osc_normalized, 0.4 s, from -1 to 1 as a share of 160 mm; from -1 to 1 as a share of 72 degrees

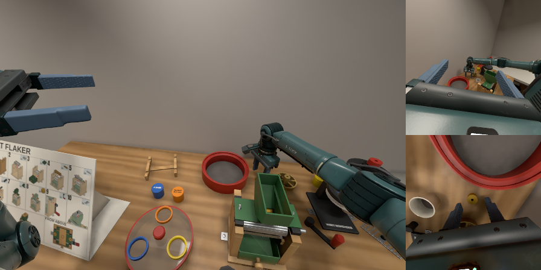R 612 -168 929, 0 0 -100, 89 45 0, 52. L 328 232 1353, 55 -83 -7, -83 -54 -12, 110. Base. Camera 117 12 1435, 82 11 -56, 14 -99 0

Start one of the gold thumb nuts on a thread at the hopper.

[-0.008, -0.006, -0.181, -0.007, -0.001, 0.007, 0.06, 0.000, 0.000, 0.000, 0.000, 0.000, 0.000, -1.00, 0.000, 0.000, 0.000]
